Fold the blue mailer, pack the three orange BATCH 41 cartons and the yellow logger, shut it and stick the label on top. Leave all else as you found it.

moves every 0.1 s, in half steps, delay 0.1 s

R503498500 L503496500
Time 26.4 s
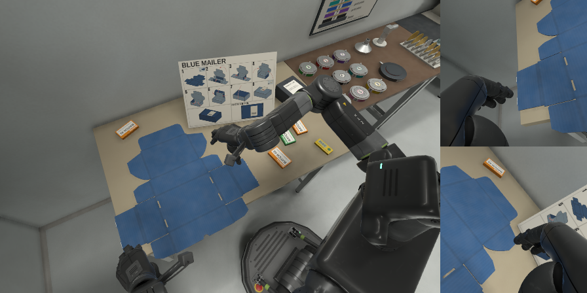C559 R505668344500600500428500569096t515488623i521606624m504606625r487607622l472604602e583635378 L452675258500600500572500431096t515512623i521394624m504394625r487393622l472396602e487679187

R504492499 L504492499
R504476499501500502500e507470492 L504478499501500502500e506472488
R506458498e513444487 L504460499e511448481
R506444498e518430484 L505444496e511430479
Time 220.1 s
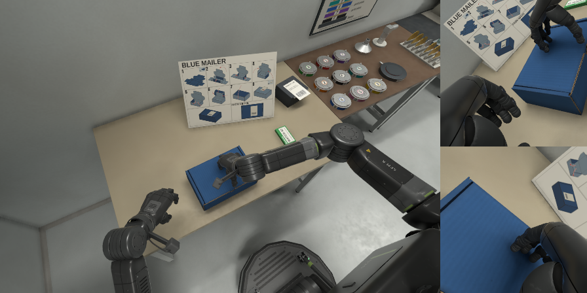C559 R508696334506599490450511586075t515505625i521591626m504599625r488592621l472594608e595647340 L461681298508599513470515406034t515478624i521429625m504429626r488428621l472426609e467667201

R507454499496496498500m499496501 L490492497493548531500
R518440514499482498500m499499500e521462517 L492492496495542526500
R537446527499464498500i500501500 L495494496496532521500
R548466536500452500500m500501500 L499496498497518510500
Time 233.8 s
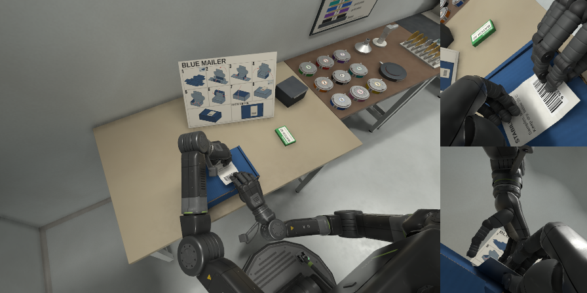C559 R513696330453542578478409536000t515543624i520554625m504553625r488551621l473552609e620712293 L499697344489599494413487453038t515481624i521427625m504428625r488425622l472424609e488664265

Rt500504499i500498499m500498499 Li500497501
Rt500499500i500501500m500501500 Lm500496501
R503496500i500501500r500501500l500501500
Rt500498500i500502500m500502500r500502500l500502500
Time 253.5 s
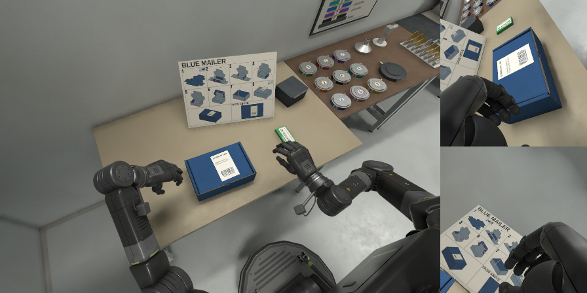C559 R551671342460565565466424555016t515531624i521562625m504562626r488563622l473565609e644690330 L459677315500600500420500440040t515480625i521425625m504425625r488425622l472423609e470657241

done
